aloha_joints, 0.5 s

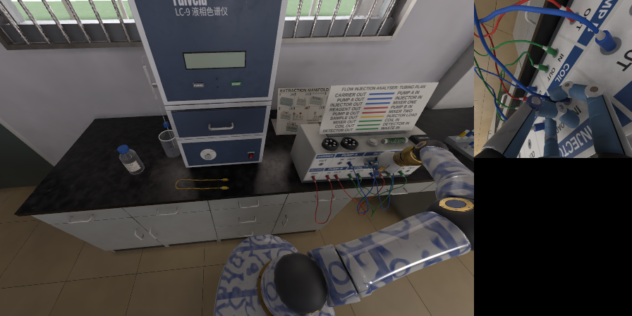R joints -94 -62 -125 64 -29 53 -43, 468 -524 142, 47 -2 -88, 88 -4 47, 14, tips 0 29 102, 7 -1 127, -8 0 127. Torso joints 544. Base. Head -5 47. Camera 19 144 748, 68 -6 -73, -9 -100 0
[-1.641, -1.089, -2.184, 1.110, -0.511, 0.930, -0.748, 0.10, 0.000, 0.029, 0.102, 0.007, -0.001, 0.127, -0.008, 0.000, 0.127, 0.544, 0.000, 0.000, 0.000, -0.086, 0.821]

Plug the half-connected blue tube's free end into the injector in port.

[-1.639, -1.088, -2.184, 1.113, -0.511, 0.928, -0.748, 0.24, 0.000, 0.028, 0.101, 0.019, 0.010, 0.140, -0.019, 0.011, 0.140, 0.544, 0.000, 0.000, -0.001, -0.087, 0.821]
